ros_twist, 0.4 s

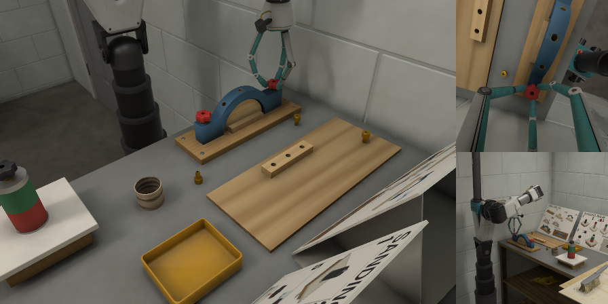R 402 257 86, -1 0 -100, -100 5 1, 27, tips 0 -20 198, 19 8 198, -16 11 198. Camera 1062 -261 517, -69 39 -62, 52 85 -4

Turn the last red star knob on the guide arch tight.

twist: {linear: {x: 0.000, y: 0.000, z: 0.000}, angular: {x: 0.00, y: 0.00, z: -1.48}}
gripper: {position: 0.012}
thumb: {thumb_x: 0.000, thumb_y: 0.004, thumb_z: -0.003}
index: {index_x: -0.013, index_y: 0.003, index_z: -0.009}
middle: {middle_x: 0.001, middle_y: -0.010, middle_z: -0.004}
